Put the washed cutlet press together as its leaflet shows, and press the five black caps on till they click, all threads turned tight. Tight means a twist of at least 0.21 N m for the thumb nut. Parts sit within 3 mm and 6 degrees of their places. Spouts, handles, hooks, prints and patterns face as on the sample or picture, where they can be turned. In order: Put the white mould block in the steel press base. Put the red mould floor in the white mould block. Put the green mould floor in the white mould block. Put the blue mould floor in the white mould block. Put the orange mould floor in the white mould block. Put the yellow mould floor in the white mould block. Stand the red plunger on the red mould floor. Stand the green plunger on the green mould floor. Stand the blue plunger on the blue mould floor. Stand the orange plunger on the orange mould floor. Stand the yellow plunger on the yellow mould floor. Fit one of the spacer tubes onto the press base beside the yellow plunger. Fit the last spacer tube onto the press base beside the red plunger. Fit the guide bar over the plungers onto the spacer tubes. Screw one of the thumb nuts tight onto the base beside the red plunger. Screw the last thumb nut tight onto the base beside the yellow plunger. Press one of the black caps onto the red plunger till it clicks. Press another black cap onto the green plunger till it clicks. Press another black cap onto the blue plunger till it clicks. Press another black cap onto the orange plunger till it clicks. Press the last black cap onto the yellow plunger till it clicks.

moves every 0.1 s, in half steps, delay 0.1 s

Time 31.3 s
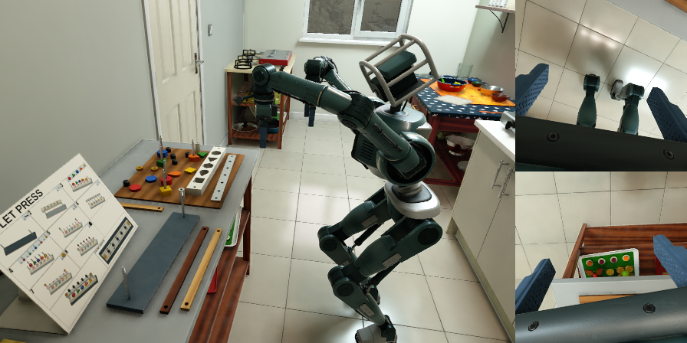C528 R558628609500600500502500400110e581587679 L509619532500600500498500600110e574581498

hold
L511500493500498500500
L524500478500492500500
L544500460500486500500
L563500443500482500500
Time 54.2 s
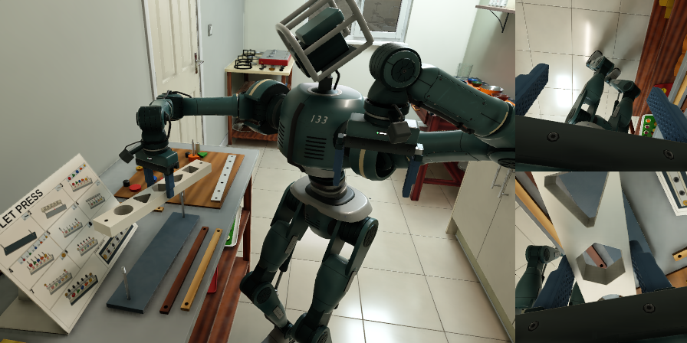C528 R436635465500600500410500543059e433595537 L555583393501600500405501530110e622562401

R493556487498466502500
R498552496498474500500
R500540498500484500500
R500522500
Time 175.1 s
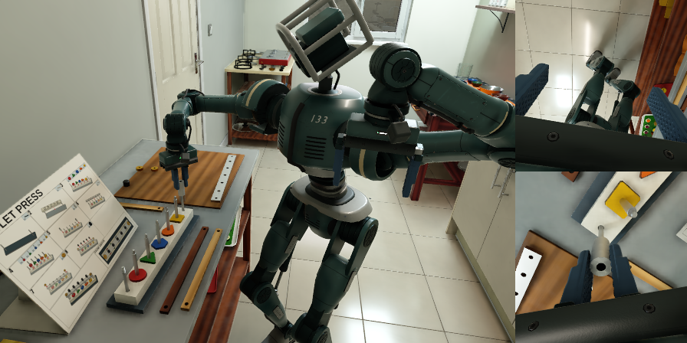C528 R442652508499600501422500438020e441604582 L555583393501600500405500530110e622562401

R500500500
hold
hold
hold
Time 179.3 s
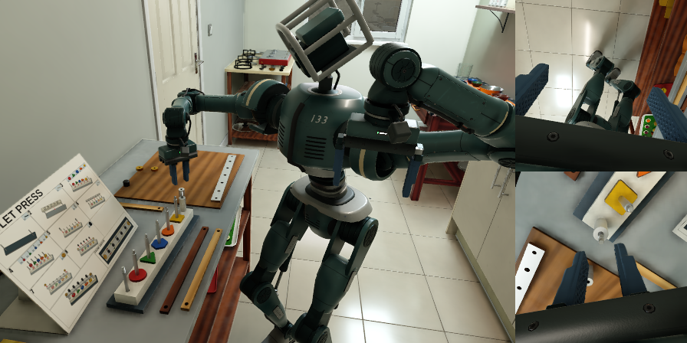C528 R442645508499600501422500438030e441603582 L555583393501600500405501530110e622562401

hold
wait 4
R498502498
hold
hold
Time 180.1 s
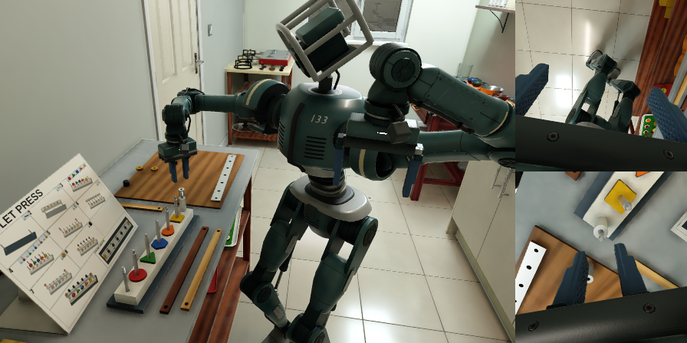C528 R442645508499600501422500438030e440603581 L555583393501600500405500530110e622562401

hold
B502502498
B509508491
B519516482
B527523474
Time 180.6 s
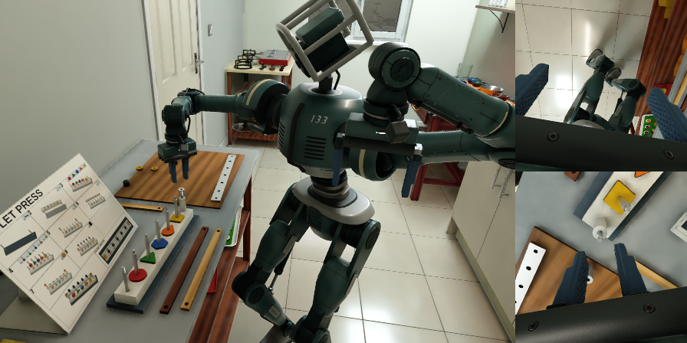C528 R442645508499600501421500439030e442602580 L553583390500600500405500532110e618562395

B532528470
B533529468
B531526470
B525521475
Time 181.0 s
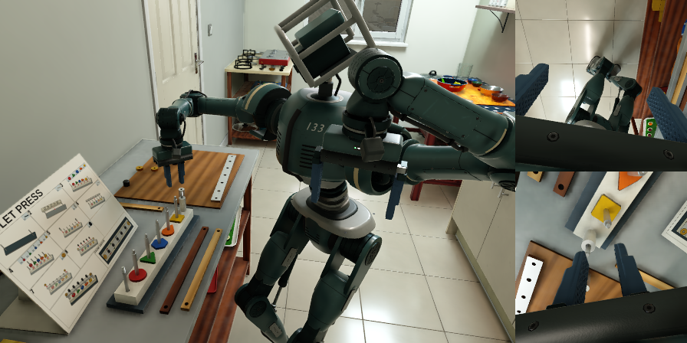C528 R439645500499600501415500447030e446602572 L539583373501600500408500540110e604562371

B517515484
B507507493
hold
hold
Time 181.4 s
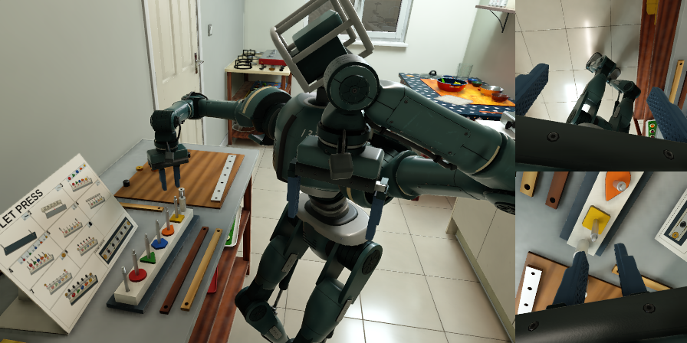C528 R438645496499600501413500450030e447603569 L532583365501600500410501544110e599562364

hold
hold
hold
hold
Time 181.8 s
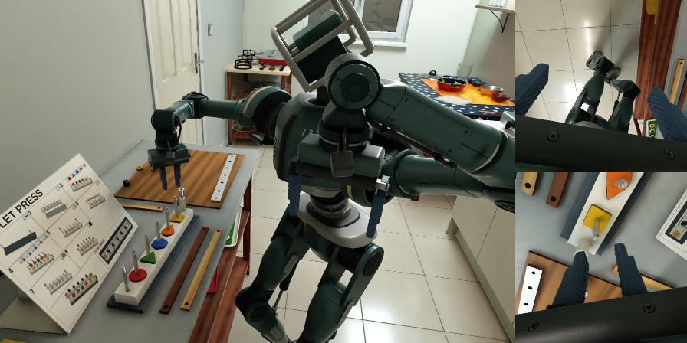C528 R438645497499600501413500450030e447603569 L533583366501600500410500544110e600562364

R500486508
R499478522500500500505
R498494552
R498520580
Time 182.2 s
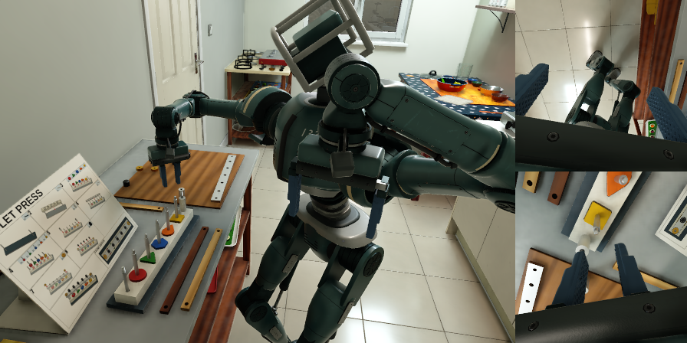C528 R438642500499600501413500450035e451600574 L533583366501600500410500544110e600562364

R499536594
R499542596498498500500
R499548594
R499552592
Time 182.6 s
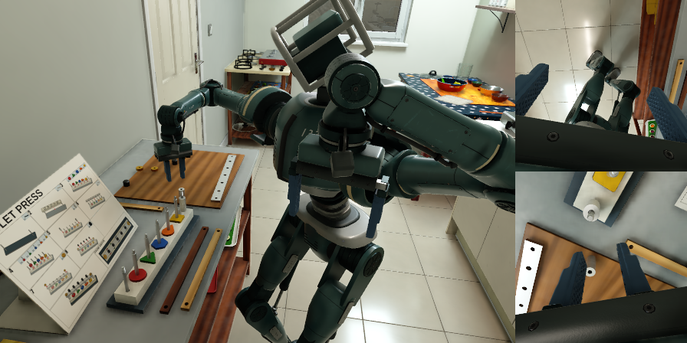C528 R437650520499600500414499449035e469590591 L533583366501600500410500544110e600562364

R498560582
R498564568
R499556542500498498500
R499542520
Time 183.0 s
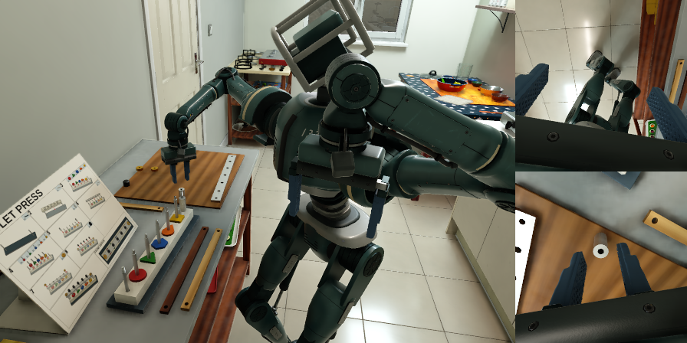C528 R437663537500600500414500449035e477583595 L533583366501600500410500544110e600562364

R500524506500500500500
hold
hold
hold
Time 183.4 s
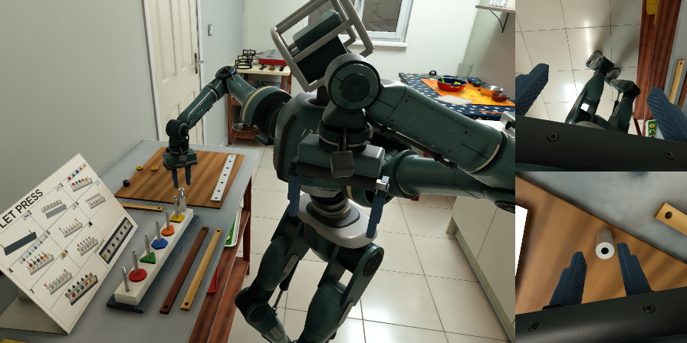C528 R437668538500600500414500448035e477584595 L533583366501600500410500544110e600562364

hold
hold
R494510500
R490522500
R494534500
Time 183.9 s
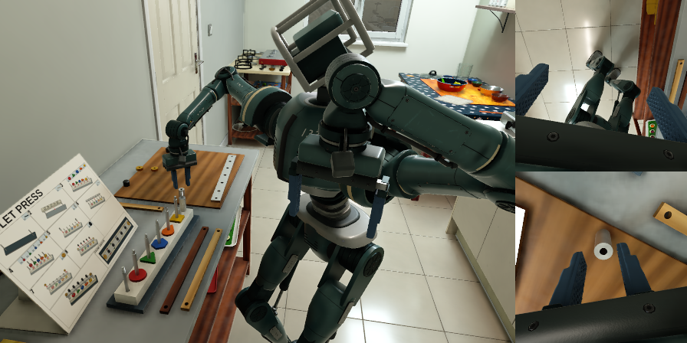C528 R436670538500600500414500449035e475585594 L533583366501600500410500544110e600562364

R498538500
R500532500
R500520500
R500510500
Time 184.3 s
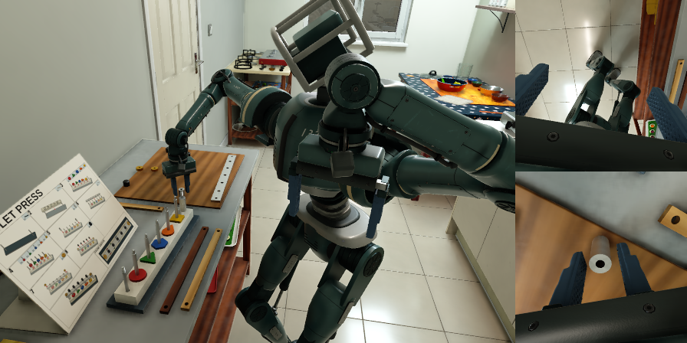C528 R436676538500600500414500449035e473587593 L533583366501600500410500544110e600562364

hold
hold
R500500500500500500465
hold
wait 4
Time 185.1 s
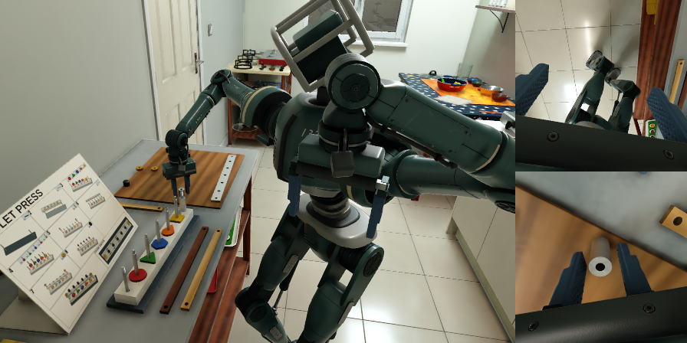C528 R436677538500600500414500449033e473587593 L533583366501600500410500544110e600562364

hold
hold
hold
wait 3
R500482498
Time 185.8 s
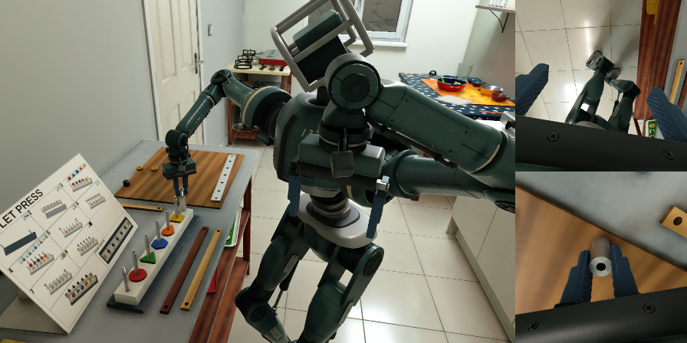C528 R436677538500600500414500449020e473587593 L533583366501600500410500544110e600562364

R496460490
R487446466
R476444439
R468452419
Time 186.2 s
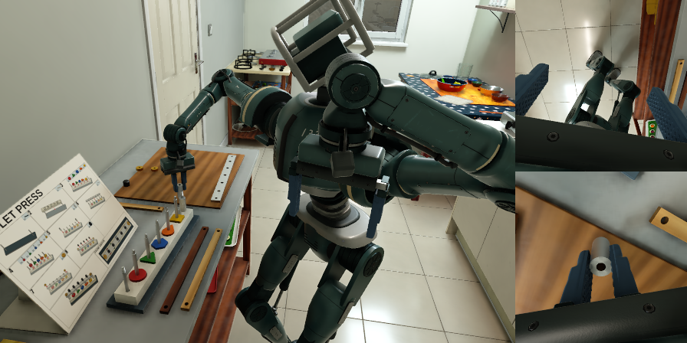C528 R434668533500600500414500449020e470589592 L533583366501600500410500544110e600562364

R463460409500502500500
R463466405
R463472403e426546428
R463474401
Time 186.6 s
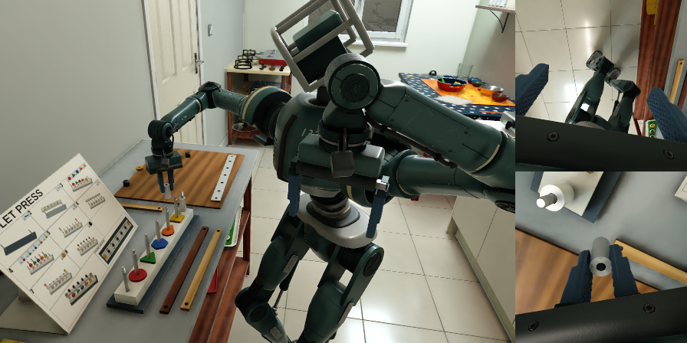C528 R426660513500600500414500450020e455600579 L533583366501600500410501544110e600562364

R465474401
R471476401500502500500
R475476399
R481476397
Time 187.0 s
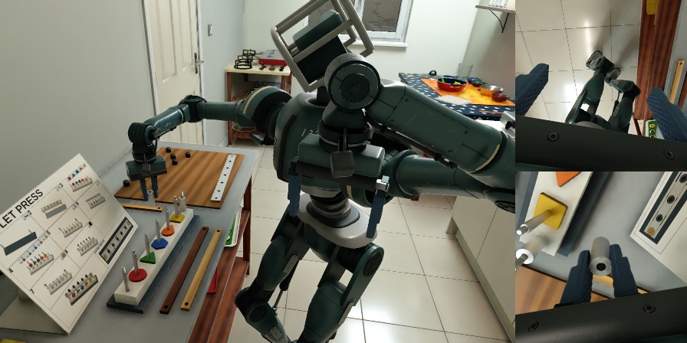C528 R419654492501600500413501450020e442606559 L533583366501600500410501544110e600562364

R487476396500500502500
R493476398500502502500
R499476396
R505474396
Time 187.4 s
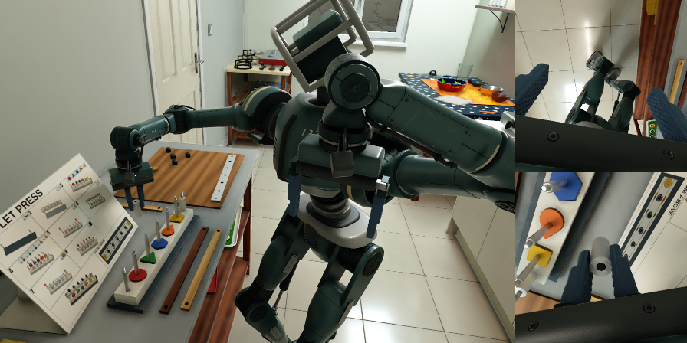C528 R416649469500600500413501451020e435607537 L533583366501600500410501544110e600562364

R509474396
R513476398
R517478397
R519480397498502502500
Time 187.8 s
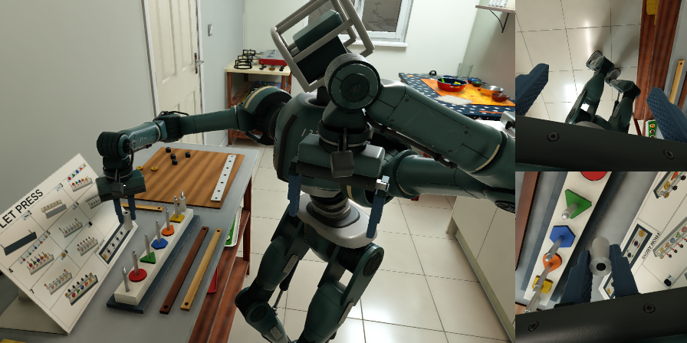C528 R418644446500600501413501451020e435604514 L533583366501600500410501544110e600562364

R521484397
R519496399500502500500
R517508409
R512520438
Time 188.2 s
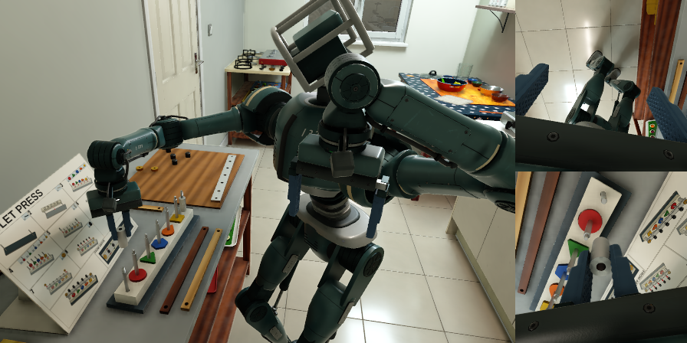C528 R422641424501600501412501453020e441601493 L533583366501600500410501544110e600562364

R505528468
R500522490
R500508500498500500500
hold
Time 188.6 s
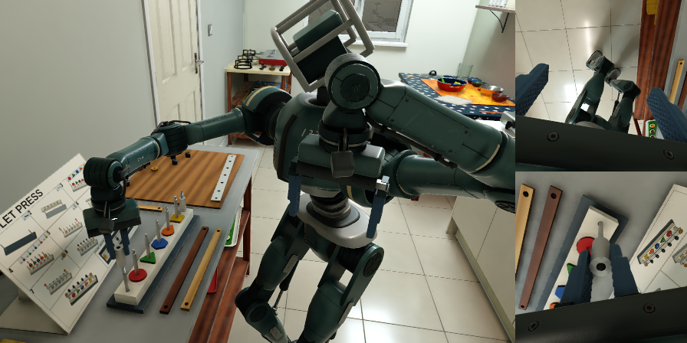C528 R424646418500600500412500453020e443602489 L533583366501600500410501544110e600562364

hold
R500500500
hold
R500502500
R502506500
